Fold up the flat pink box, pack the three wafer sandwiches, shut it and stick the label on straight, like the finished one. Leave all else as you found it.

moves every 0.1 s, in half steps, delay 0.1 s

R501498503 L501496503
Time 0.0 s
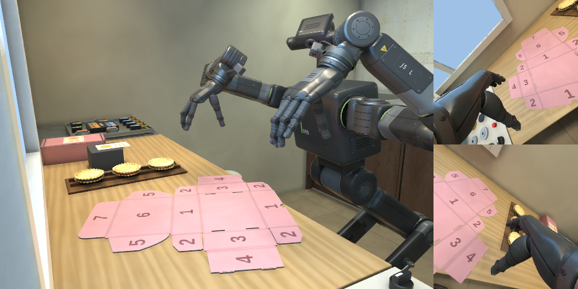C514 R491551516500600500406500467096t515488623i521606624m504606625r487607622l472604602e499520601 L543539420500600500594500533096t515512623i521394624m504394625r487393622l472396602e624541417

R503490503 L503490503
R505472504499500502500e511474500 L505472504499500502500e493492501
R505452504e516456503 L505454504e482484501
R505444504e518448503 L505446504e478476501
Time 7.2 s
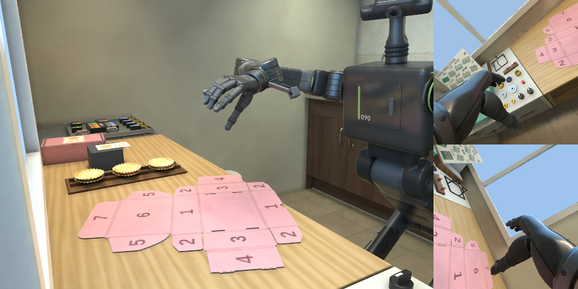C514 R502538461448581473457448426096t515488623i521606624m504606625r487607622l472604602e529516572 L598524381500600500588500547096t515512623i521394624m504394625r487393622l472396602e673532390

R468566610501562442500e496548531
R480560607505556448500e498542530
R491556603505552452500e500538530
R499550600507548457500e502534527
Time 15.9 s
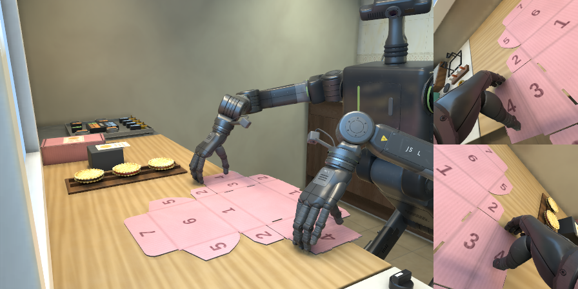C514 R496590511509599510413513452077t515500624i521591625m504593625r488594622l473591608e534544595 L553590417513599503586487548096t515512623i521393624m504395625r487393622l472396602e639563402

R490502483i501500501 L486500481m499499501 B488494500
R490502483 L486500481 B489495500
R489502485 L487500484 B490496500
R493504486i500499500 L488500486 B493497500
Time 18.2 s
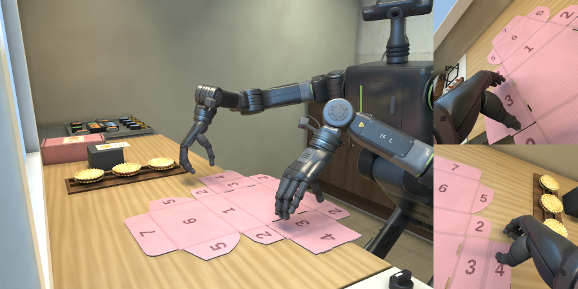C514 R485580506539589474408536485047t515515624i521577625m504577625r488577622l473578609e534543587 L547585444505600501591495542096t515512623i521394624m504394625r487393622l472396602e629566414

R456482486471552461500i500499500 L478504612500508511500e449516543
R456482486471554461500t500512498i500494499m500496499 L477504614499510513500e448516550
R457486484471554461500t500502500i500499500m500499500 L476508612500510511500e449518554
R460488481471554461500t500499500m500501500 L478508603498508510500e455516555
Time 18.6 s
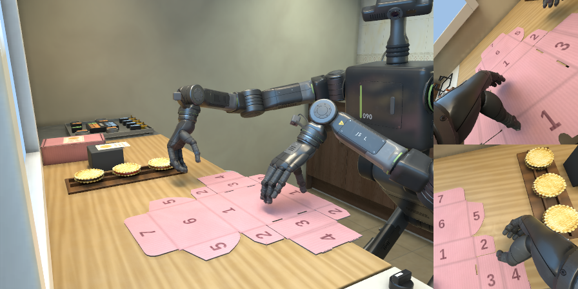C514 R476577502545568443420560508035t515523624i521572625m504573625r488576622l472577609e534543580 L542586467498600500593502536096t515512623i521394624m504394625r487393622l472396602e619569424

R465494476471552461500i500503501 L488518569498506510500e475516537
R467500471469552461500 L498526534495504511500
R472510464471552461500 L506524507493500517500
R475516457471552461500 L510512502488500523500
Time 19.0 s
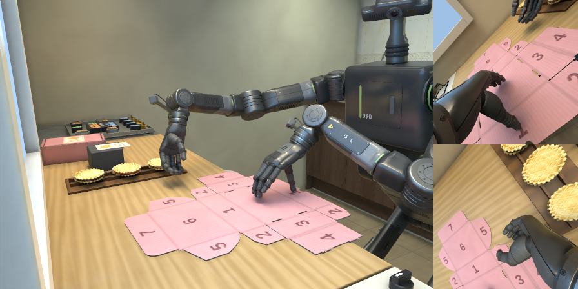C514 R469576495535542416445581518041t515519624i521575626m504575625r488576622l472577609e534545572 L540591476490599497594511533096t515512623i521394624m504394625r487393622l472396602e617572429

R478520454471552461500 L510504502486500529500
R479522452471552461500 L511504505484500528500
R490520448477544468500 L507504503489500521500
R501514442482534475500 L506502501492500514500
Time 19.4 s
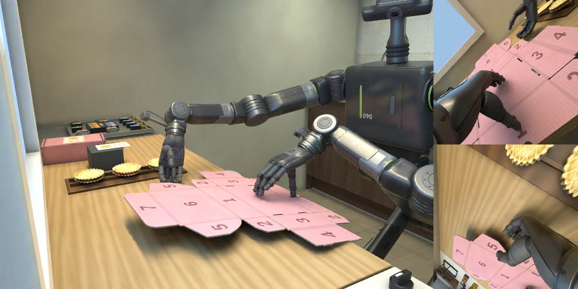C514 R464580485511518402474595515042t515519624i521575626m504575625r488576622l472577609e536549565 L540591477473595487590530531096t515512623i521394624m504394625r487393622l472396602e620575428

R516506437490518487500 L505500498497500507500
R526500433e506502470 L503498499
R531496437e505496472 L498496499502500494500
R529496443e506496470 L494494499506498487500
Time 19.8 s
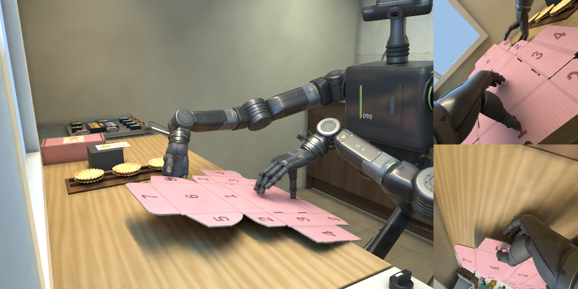C514 R467581472505514401481597512042t515519624i521575626m504575625r488576622l472577609e537550560 L540592477471595487590532531096t515512623i521394624m504394625r487393622l472396602e621575428

R519498467500496500500 L487488499511496479500
R510500487500492500500 L481486498517494470500
R504500502499492502500 L478482499519494467500
R504500502499492502500 L480484502519494467500e459470519
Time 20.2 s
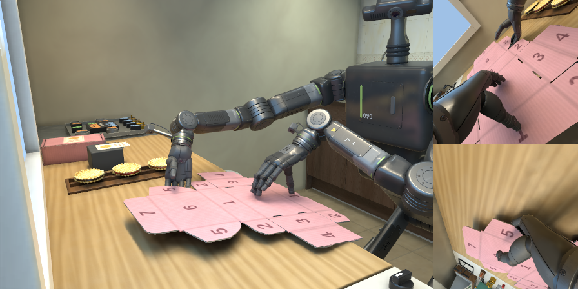C514 R469581468508513401480597511042t515519624i521576626m504575625r488576622l472577609e538549556 L538590477489599496593512536096t515513623i521394624m504394625r487393622l472396602e615572431

R506500502500492500500 L482490501514494473500e464464508
R506498502499490502500 L483498499511494479500e471462503
R509490504496488509500 L483508499508496486500e481476505
R515478506491486520500 L485514500507494490500
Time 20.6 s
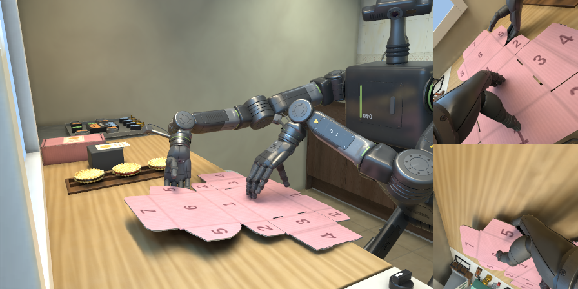C514 R470581468514513402477597509042t515519624i521576626m504576625r488576622l473578609e538548554 L534589477505600504591494540096t515513623i521394624m503395625r487393622l472396602e609566433

R521460511483480534500 L485520500504494491500m501498500
R530444517478476547500m500499500r500499500 L487522501504494491500
R536442522476476555500 L491522501m502493500
R541448522479476559500r500498500
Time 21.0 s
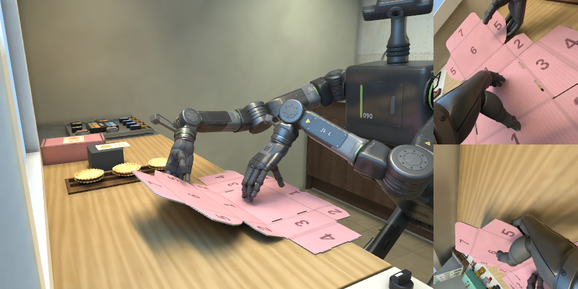C514 R476572471526506404449586492042t515519624i521576626m504576625r488577622l472579609e538557569 L531590477508600506589490544096t515512623i521394624m502402624r487393622l472396602e606565435

R543456523482476558500l500498500
R544458525482478558500m500498500r500497499e513532566 Lm503488500
R549462528483478560500 Lm504486500
R555466530487480562500 Lm504485500
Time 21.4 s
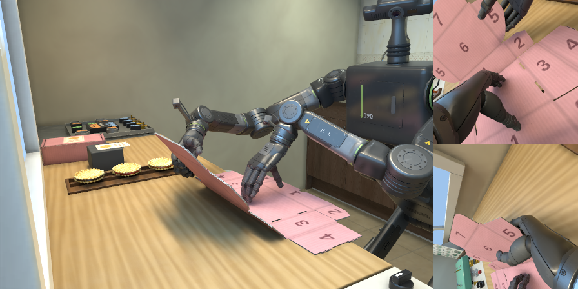C514 R485564476537508408423557473042t515519624i521576626m504576626r488576622l472577609e541564582 L531590477507600505589491544096t515512623i521394624m503402624r487393622l472396602e606565435

R558470531489482563500i500499500 Lm504483500
R560476532491484561500l500501500 Lm504483500
R564484534493486562500m500498500 Lm504483500
R566490535493488562500i500498499r500498500 Lm504484499
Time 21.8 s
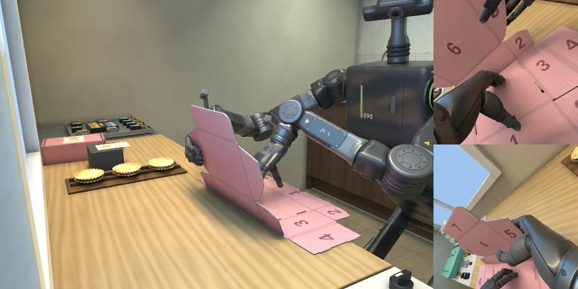C514 R497560483542520411409518462042t515519624i521576626m504576626r488576621l473578609e546570594 L531590477507600505590492544096t515512623i521394624m505394625r487393622l472396602e606565435

R566498533494492560500
R565506532493494558500 Lm502489499
R565512532491496557500i500499500m499498499 Lm501494500
R559516530491498551500 Lm501497500
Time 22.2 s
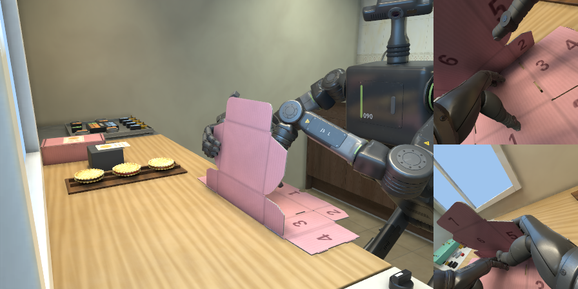C514 R510561490535531412412478458041t515519624i521575625m504575626r488575622l473578609e554575606 L531590478506600505590492543096t515512623i521394624m506384624r487393622l472396602e606565435

R539510517495500533500 Lm500499501
R515504506i500500501 Lm500501501
Lm499504502
Ri500501500m501499500r499500500 Lm499505502
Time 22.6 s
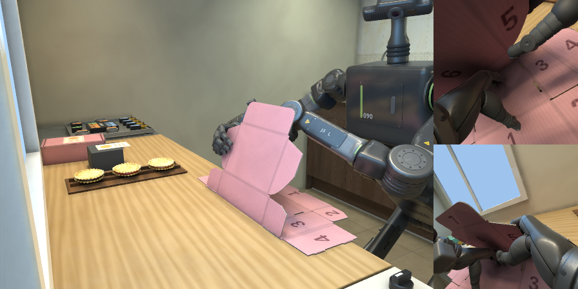C514 R514562493530534411416464459041t515519624i521575626m503574625r488575621l473578609e558577610 L531590478506600505590492543096t515512623i521394624m506383624r487393622l472396602e606565435

Lm498508503
Lm498509503
Lm498511503
R501502494m501499499r501500500 Lm498513503
Lm498515503
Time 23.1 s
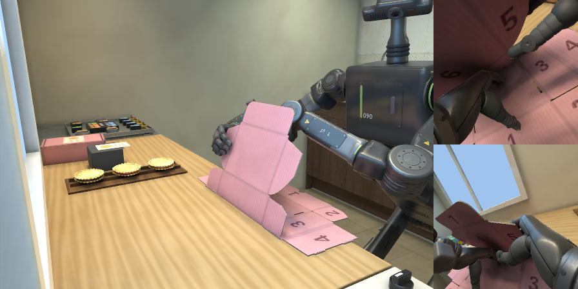C514 R514563493530534411416465459041t515519624i521575625m504575625r487575622l473578609e558577610 L531590477506600505590492543096t515512623i521394624m505385624r487393622l472396602e606565435

R500502496 Lm498517503
R501500498m499500500 Lm498518503
Lm498518503
Lm498519503
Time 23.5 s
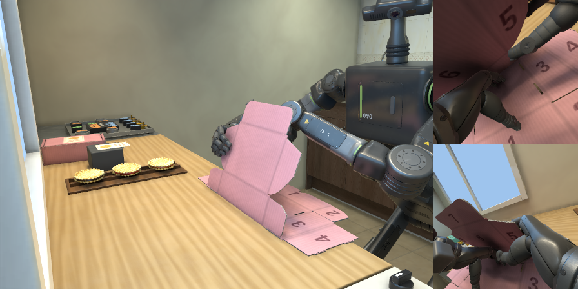C514 R514563492530534411416465459042t515519624i521576625m504575625r488575622l473578609e558578609 L530590477506600505590492542096t515512623i521394624m505388624r487393622l472396602e606565435

Lm498519503
Lm498519503
Ri500499500m500499500 Lm499519503
R503498499499498502500m500499501 Lm499519504
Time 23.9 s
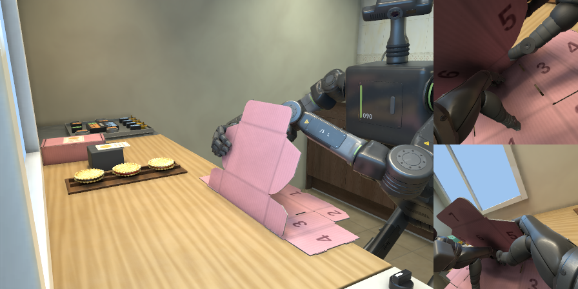C514 R514563492530534411416465459042t515519624i521576625m504575625r488575622l473578609e558578609 L530590477506600505590492542096t515512623i521394624m504391624r487393622l472396602e606565435

R506500501 Lm499520504
R492498494500500489500
R464488478507502464500 L511520500
R437482464512502442500t500494500i500504500m500505499r500506500l500505500
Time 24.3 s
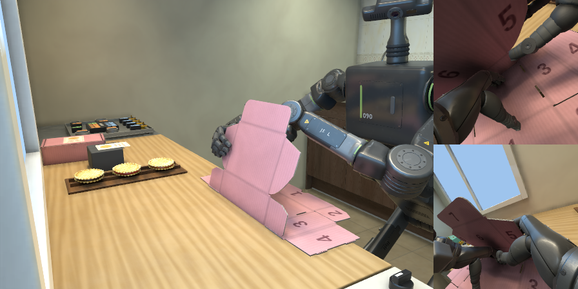C514 R512563491533531411413473458042t515519624i521576625m504575626r488575622l473578609e556577607 L530590477506600505590493543096t515512623i521394624m504393625r487393622l472396602e606565435

R426484460514504432500t500492500i500508500m500509499r500508500l500508500
R431494462514506432500i500509500l500506500e450460439
R435502468512510431500i500506500m500504500e459462443
R443512476512512436500e467466449
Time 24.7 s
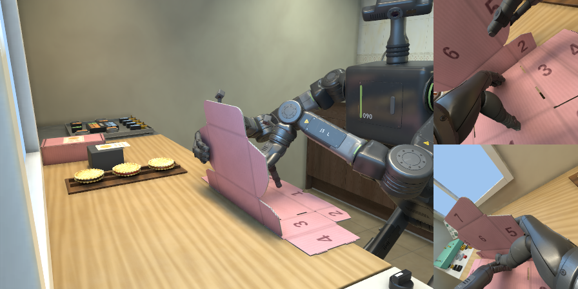C514 R498561484543521412410519460058t515511624i521585625m504584625r488583622l472585609e546569595 L530590477506600505590492543096t515512623i521394624m503396625r487393622l472396602e606565435

R449522482515510444500m500499500e472472453 Lm500514503
R459532495520506463500i500498500e478474465
R468546514528500486500i500497500 Lm500513503
R485556530529496497500t500494500i500503500m500505500r500506500l500505499
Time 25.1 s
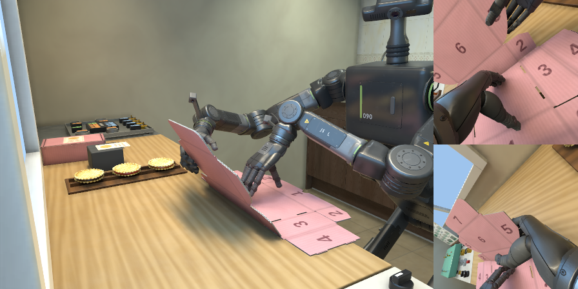C514 R489567483545520413418548469058t515511624i521584625m504583625r488583622l473585609e542564588 L530590477506600505590492543096t515512623i521394624m504395626r487393622l472396602e606565435

R505562539527498492500t500489500i500510500m500511500r500511500l500510498
R526548541523502486500t500488500i500511500m500512500r500512500l500510497 Lm500512502
R542516535515502489500
R549486528511502496500i500503500l500503499 Lm500512502
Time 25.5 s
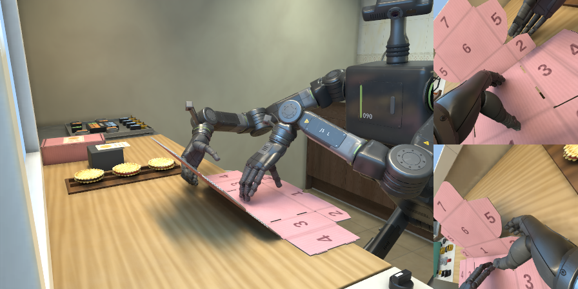C514 R492577491547531417421557477081t515499624i521595625m504595625r488595622l473596607e542563593 L530590477506600505590493543096t515512623i521394624m504395626r487393622l472396602e606565435

R556470517508502501500l500501500 Lm500511502
R560466506507502503500
R564468493507502503500
R562472477507508503500 Lm500510502
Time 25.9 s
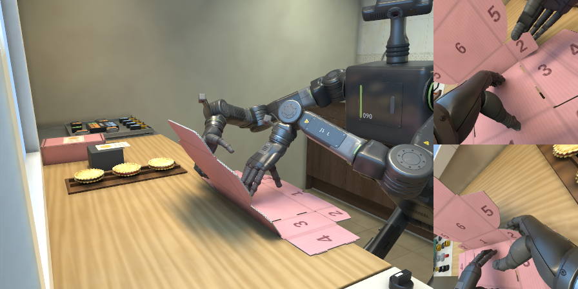C514 R503572493544536418420557482084t515498624i521597625m504597625r488597622l473597606e543561601 L530590477506600505590492543096t515512623i521394624m503395626r487393622l472396602e606565435

R557482459509516504500
R546490443507522503500i499498500e488494471 Lm501510502
R533498434507524503500i499497500 Lm501510502
R518504432507522503500i499496500
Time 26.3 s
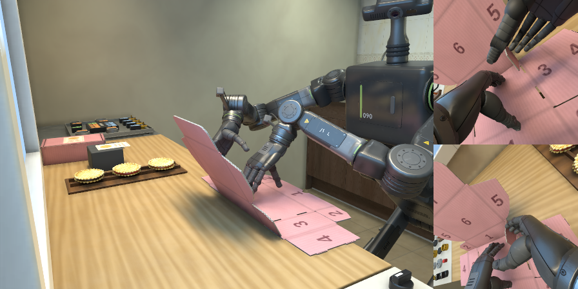C514 R511570484531542415417556497084t515498624i521598625m504596625r488597622l473597606e542560597 L530590477506600505590492543096t515512623i521394624m504395625r487393622l472396602e606565435

R507510433506520501500 Lm500509502
R497516436506518501500i500498501
R492520442506518501500
R494520454506514502500i501500500
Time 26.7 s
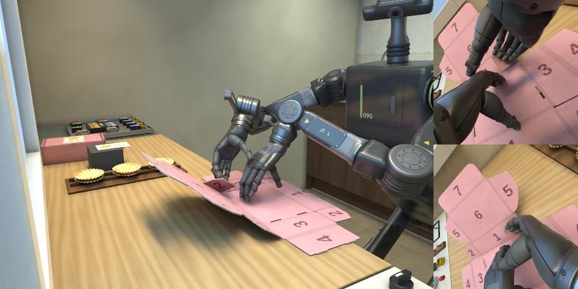C514 R511573471520546413417555510083t515498624i520594626m504596625r488596622l473597606e540562583 L530590477506600505590492543096t515512623i521394624m504395625r487393622l472396602e606565435

R497514472502510501500i501501500 Lm500508502
R500500500500502500500
R507484534496490498500i500501500
R509472560494480499500
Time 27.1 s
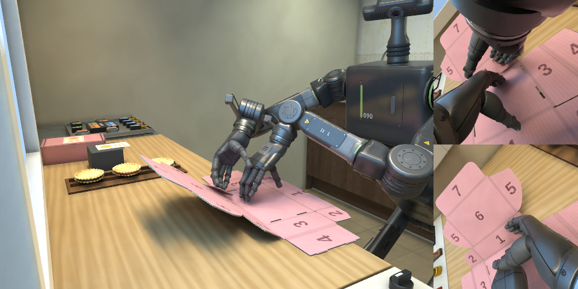C514 R511574470519546413417555512083t515498624i521596626m504596625r488596622l473597606e540562582 L530590477506600505590492543096t515512623i521394624m504395625r487393622l472396602e606565435

R506468572492476499500
R495472574492474499500e507480579 Lm500507502
R475484574493474497500e509480571
R466486568495472502500t500506500i500496500m500495500r500495500l500496502
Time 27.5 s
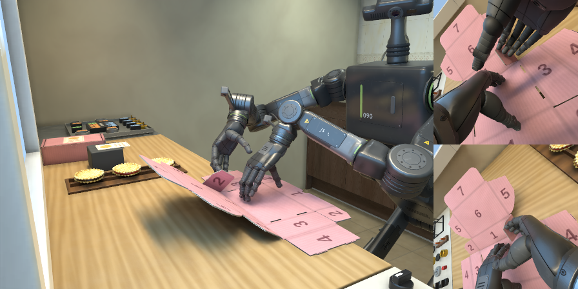C514 R510569485533541415417556495083t515498624i521596626m504596625r488596622l473597606e541559597 L530590477506600505590492543096t515512623i521394624m504394625r487393622l472396602e606565435

R481480559501470518500t500512500i500490500m500489500r500489500l500491503
R506466548509468534500t500512500i500489500m500488500r500488500l500490503 Lm500507503
R527460540514468548500t500510500i500496500m500498500r500495500l500495501
R537456535517468553500t500501500m500499500r500499500l500498500
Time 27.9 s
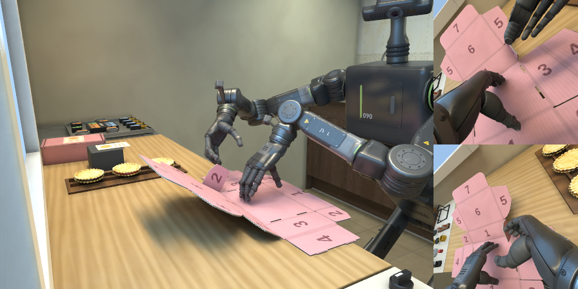C514 R510564496541552425411540479060t515510624i521585626m504585625r488585622l473587609e543554606 L530590477506600505590492543096t515512623i521394624m504394625r487393622l472396602e606565435

R537458531517470551500t500503500i500498500m500498500r500499500l500499500
R530464526515474541500t501516498i500490499m500493499
R520478515509484525500t499500500i500497500m500498500
R510490507503492512500t500496500
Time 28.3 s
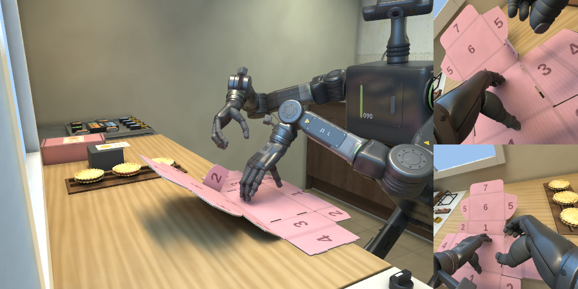C514 R515558502535570438407516466046t516519624i521580625m504581625r488584622l473586609e543550611 L531590477506600505590492543096t515512623i521394624m504394625r487393622l472396602e606565435

hold
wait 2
Lm500507502
Rt500495501i500507499m500502500
Rt499480499i500522495m500514498r500507499l499502499
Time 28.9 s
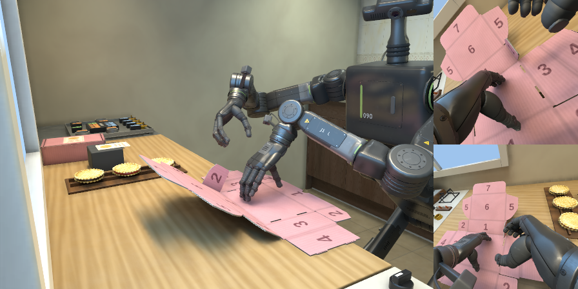C514 R515557502535571438408514465057t515511624i521583626m504583625r488584622l473586609e543549611 L531590477506600505590492543096t515512623i521394624m504394625r487393622l472396602e606565435

Rt499466493i500533490m500531493r500522496l499510497
Rt498463485i500537483m500539486r500536489l498527487
Rt499472484m500528488r500534487l498530481
Ri500514491m500515491r500522490l498525480
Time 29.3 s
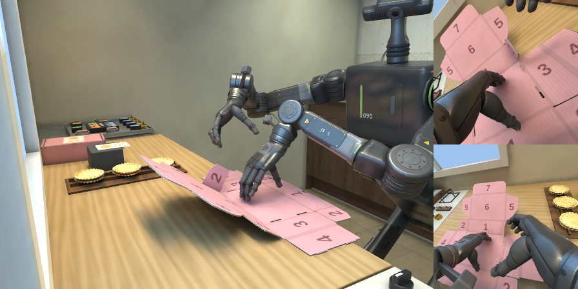C514 R515558502535571438408515465096t514474616i521621613m504618616r488613615l471605602e543549611 L530590477506600505590492543096t515512623i521394624m504394625r487393622l472396602e606565435

Rt502494494m500508495r500512492 Lm501506502
Rt502498497r500506495l499507493
R502500496501496503500l499504495 L509518499t500498501i500506502m500506501r500502500l500501501
R504516486504474515500l499504496 L513498506502502494500t500493501i500513501m500509500r500508500l500505503e497494497
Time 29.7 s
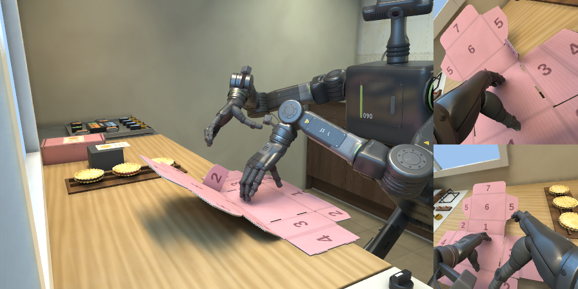C514 R515558502535571438408514465096t515464606i521630607m504630609r488630605l470622587e543549611 L531590477506600505590492543096t515512623i521394624m504394625r487393622l472396602e606565435

R509532473507448529500 L519474517502502501500t500488501i500516501m500513500r500512500l500508504e494474489
R515544465509432539500 L536462548498506519500t500486501i500511500m500513500r500512500l500508504e499482487
R518544464510426543500 L556460578493510536500m500505500r500510500l501508504e506502496
R522548464511426546500 L573474594490514548500i500502500m500505500r500505500l501506503e511526505
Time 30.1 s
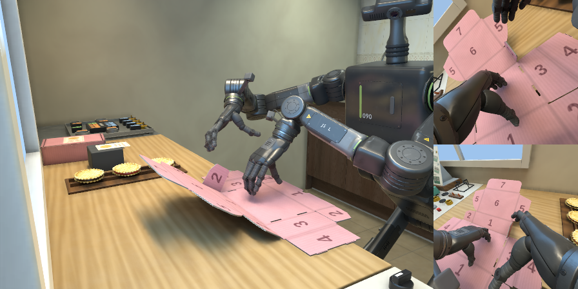C514 R517565498539581455424500435096t515463606i521630607m504630609r488631604l469624585e541552605 L535585483499600504591499541076t515500625i521411625m504407625r488407622l472404607e606563433

R520546463511426546500 L574478586490516554500t500502499i500502500m500501500r500503500e512528507
R519546465512426544500 L574490551489516556500t500494500i500509500m500506500e529532488
R518546464510426543500 L575498517488516558500t500503499i500500501m500503500e552540470
R519548465510426543500 L578510475487516562500t500501499i500498500e588538436
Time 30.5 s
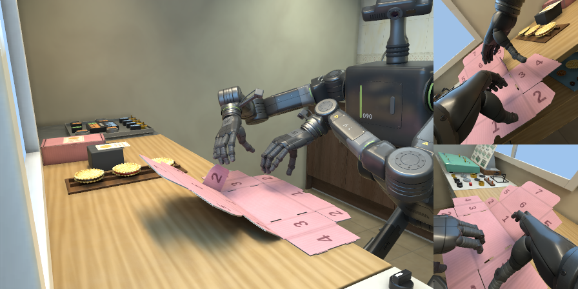C514 R520575492529594480468489406096t515463606i521630607m504630609r488631604l469624585e538554593 L547582497462593497588537530066t515494626i521416625m504411625r488411622l473409609e612569431

R521548466510428543500 L580518445486516564500t500503499e624526409
R522544468511430541500 L579524423486516564500t500498499e651508397
R521544472509434539500 L577526417486516564500t500485500i500507500m500504500e660492405
R515546480506450531500 L570528417487516562500t500499500i500499500m499500500e656480421
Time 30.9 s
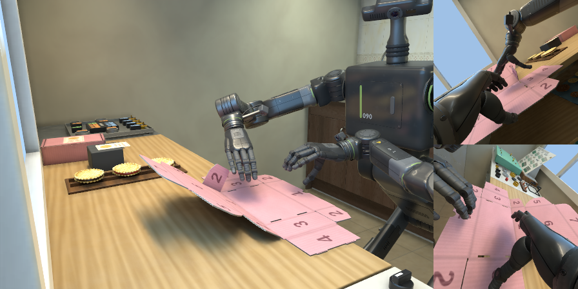C514 R523585486507600495519494402096t515463606i521630607m504630609r488631604l469624585e537555581 L561584486426568496566573516068t515495624i521413625m504412625r488411622l473409609e638572414

R507552488505468519500 L571528415485518561500t500502500i500498500m500499500e641468441
R504550495502486510500 L557528422485516555500e604468460
R503540499 L527524431487514545500
R501528503 L496508448491510531500
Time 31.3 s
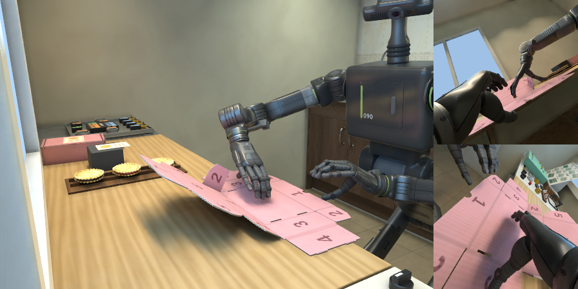C514 R524594483495600499539501408096t515463606i521630607m504630609r488631604l469624585e538558577 L573588471406534501534594503067t515494625i521412625m504412625r488411622l473409609e660566405

R498526504 L479484467496504515500
R500528504 L477462483
R501526503 L480446491
R501524503504500500500t500501501m500498502 L478440491
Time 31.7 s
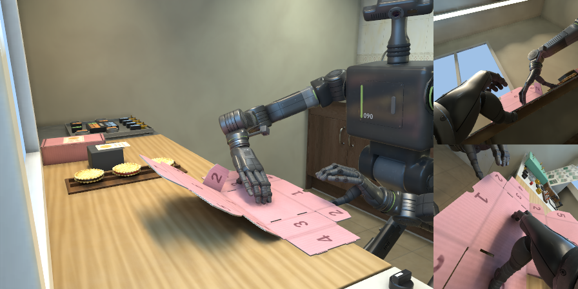C514 R524596483495600496539499408096t515463605i521630607m504632606r488631604l469624585e538559578 L570584465403524503524597499070t515497624i521412625m504412625r488411622l473409609e661562403

Ri500499501 L473440486t499496500
Rt500501502m501497503 L464444482500500500500t499492500e490468487
L454454480499500497500t499490500e483468488
Rm501497504 L445466476499500493500t498490501e480470491
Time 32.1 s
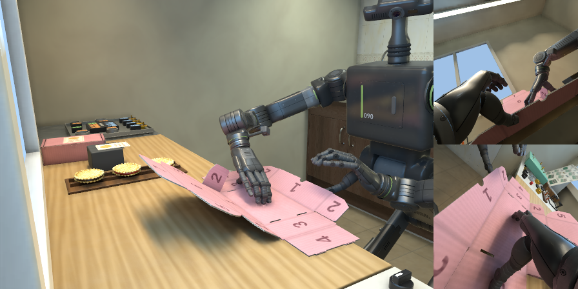C514 R524596483495600496539499408096t515463605i521630607m503632606r488631604l469624585e538559578 L565573462403525503525597499073t516500624i521412625m504412625r488411622l473409609e660557401

Rt500502502i500498501 L439476474499500487500t498491501
Rm502496504 L437486473501500483500t498491501
Ri501498501m502496504 L442498477500498480500t498492500
L448504480498498480500t498492500
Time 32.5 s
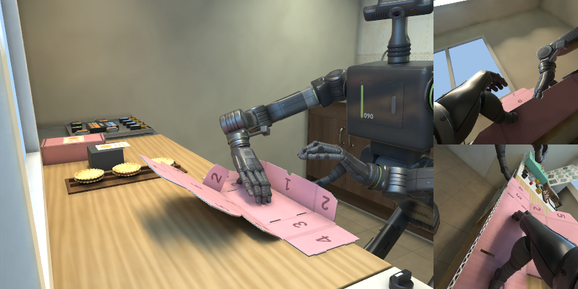C514 R524596483494600496539499408096t515463605i521630607m503632607r488631604l469624585e538559578 L555570458406535503535594499069t516496625i521412625m504412625r488411622l473409609e656552399

Rt500502503m502495505 L455508483498500480500
L462508486498500484500
Lt497495500
L489504495
